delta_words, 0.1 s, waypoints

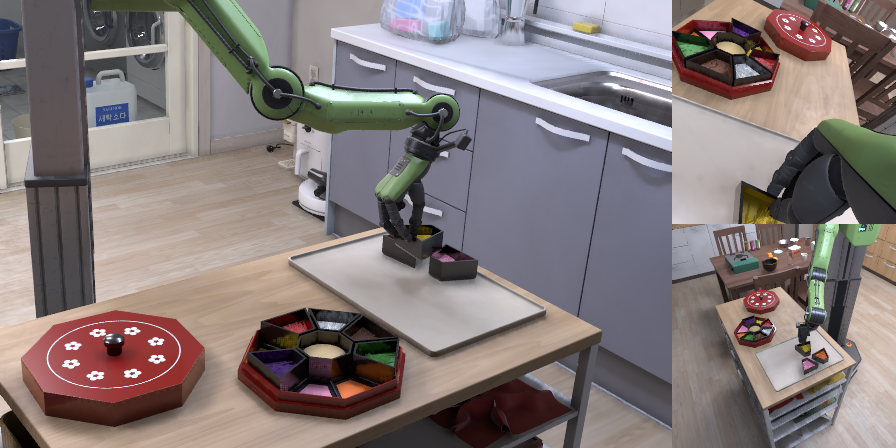R 164 684 1576, 24 97 0, -89 22 -40, 0, tips 15 38 124, 25 52 125, 6 54 125, -10 43 56. Base. Camera 788, 2 39 92, 100 -5 0

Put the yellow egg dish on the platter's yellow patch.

R right 0 ccw 1 open 1t501509497i498495498m499496498r500500500 B500500489
